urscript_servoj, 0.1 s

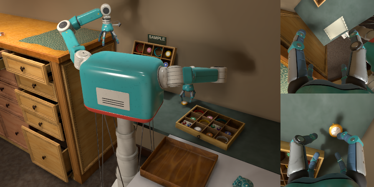R joints 62 55 -78 94 79 -72 98, 461 -278 71, -1 1 -100, 69 -72 -1, 68, tips 0 -41 123, 41 0 123, 0 41 123, -41 0 123. L joints 98 75 -59 106 -63 109 -31, 385 288 462, 0 0 -100, 0 -100 0, 126, tips 0 73 123, 73 0 123, 0 -73 123, -73 0 123. Torso joints 535. Base. Camera -1109 -564 1021, 80 33 -50, 37 -93 -2
servoj([1.0791, 0.9672, -1.3541, 1.6420, 1.3710, -1.2536, 1.7158]) # right
rq_move(117) # right
set_thumb([0.000, -0.041, 0.123]) # right
set_index([0.041, 0.000, 0.123]) # right
set_middle([0.000, 0.041, 0.123]) # right
set_ring([-0.041, 0.000, 0.123]) # right
servoj([1.7074, 1.3138, -1.0366, 1.8493, -1.1002, 1.9104, -0.5416]) # left
rq_move(0) # left
set_thumb([0.000, 0.073, 0.123]) # left
set_index([0.073, 0.000, 0.123]) # left
set_middle([0.000, -0.073, 0.123]) # left
set_ring([-0.073, 0.000, 0.123]) # left
set_torso([0.535])
set_base([0.000, 0.000, 0.0000])

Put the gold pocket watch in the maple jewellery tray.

servoj([1.1003, 0.9566, -1.3525, 1.6087, 1.3936, -1.2655, 1.5271]) # right
rq_move(135) # right
set_thumb([0.000, -0.036, 0.123]) # right
set_index([0.036, 0.000, 0.123]) # right
set_middle([0.000, 0.036, 0.123]) # right
set_ring([-0.036, 0.000, 0.123]) # right
servoj([1.7068, 1.3142, -1.0367, 1.8489, -1.1007, 1.9104, -0.5426]) # left
set_base([0.000, 0.000, 0.0002])
